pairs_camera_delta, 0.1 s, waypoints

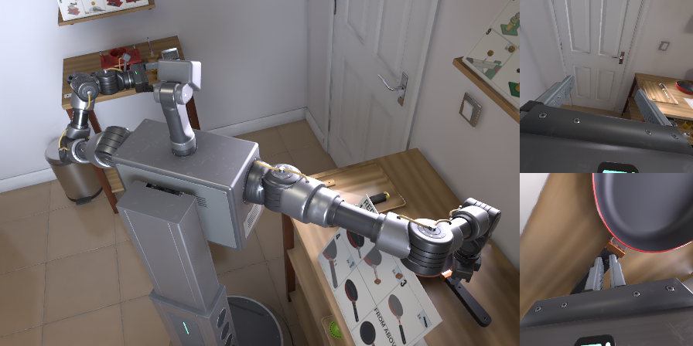R 583 315 1364, 7 70 71, 31 -69 65, 12. L -344 -361 1675, 93 -19 31, 35 73 -59, 110. Base. Camera 2162, -7 -70 -71

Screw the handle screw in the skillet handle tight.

R: position x=+0 y=-2 z=-2 rotation rx=-0.8 ry=-8.0 rz=-8.2 | L: position x=-1 y=+0 z=+0 | base forward=+0 left=+0 turn_left=+0.0
